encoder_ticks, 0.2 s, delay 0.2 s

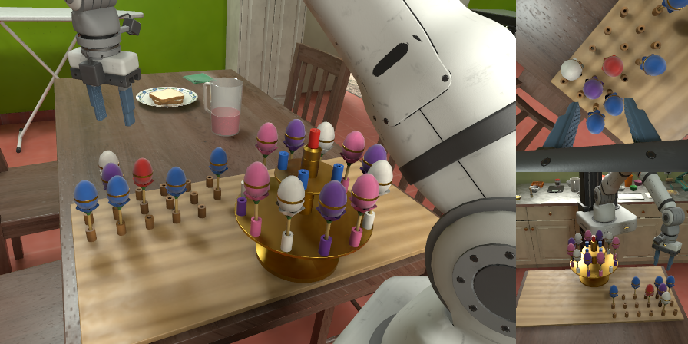R joints 2 44 75 -6 58 67, 715 -48 254, 4 -10 -99, -91 -41 0, 52. Torso joints 542. Base. Camera 77 297 535, 55 -68 -49, -75 -66 7
2075,2549,2904,1976,2712,2809,52,542,0,0,2048

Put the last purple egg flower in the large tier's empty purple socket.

2061,2631,2890,1970,2642,2821,52,543,0,0,2048
